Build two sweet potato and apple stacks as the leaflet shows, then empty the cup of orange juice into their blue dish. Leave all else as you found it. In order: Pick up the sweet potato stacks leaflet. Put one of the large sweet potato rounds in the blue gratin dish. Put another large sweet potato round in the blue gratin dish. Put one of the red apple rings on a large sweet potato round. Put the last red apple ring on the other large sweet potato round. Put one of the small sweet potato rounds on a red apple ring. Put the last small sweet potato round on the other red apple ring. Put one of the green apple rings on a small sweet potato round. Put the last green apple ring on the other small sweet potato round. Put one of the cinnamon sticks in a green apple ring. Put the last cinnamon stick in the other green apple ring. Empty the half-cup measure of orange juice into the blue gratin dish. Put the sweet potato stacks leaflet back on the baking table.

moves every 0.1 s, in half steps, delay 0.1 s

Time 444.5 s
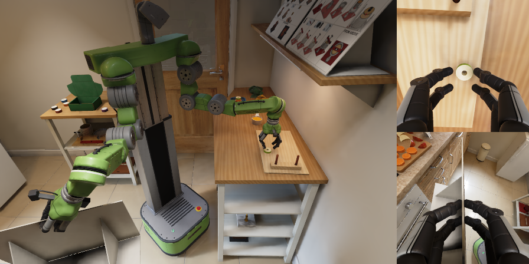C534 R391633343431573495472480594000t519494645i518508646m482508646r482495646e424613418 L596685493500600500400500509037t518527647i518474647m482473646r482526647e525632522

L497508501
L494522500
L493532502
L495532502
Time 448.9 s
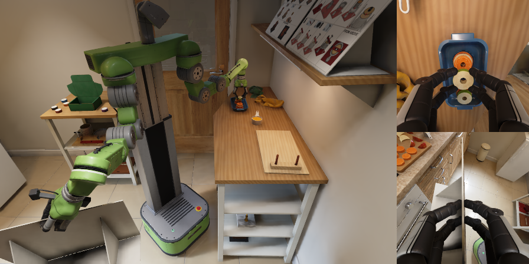C534 R391633343431572495472480594000t519494645i518508646m482508646r482495646e424613418 L577675638500600499400500510019t519518646i518483646m482483646r482518646e527624582

Lt499492497i501510496m501510496r501489496
hold
L498500499
L498506493
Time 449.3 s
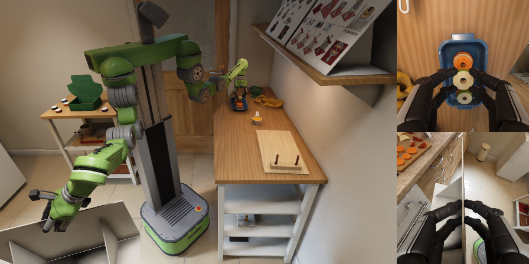C534 R391633343431572495472480594000t519494645i518508646m482508646r482495646e424613418 L577675638500600500400500510019t519518646i518483646m482483646r482518646e527624581

L497514484i501510496m501510496r501489496
L496520482i501510496m501510496r501489496
L497522484i501510496m501510496r501489496
L499522491i501510497m501511497r501489497
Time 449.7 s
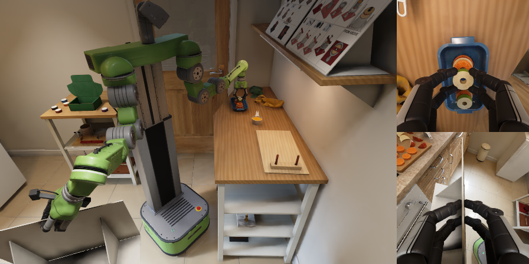C534 R391633343431572495472480594000t519494645i518508646m482508646r482495646e424613418 L577678635500600500400500510019t519518646i518483645m482483646r482518646e526627579

L499520496t499494498i501508498m501508498r501492498
L498518499t500498499i500503499m500503499r500497499
L497516501t500501500i500500499m500500499r500501500
L497510501500498500500t500501500i500499500m500499500r500501500
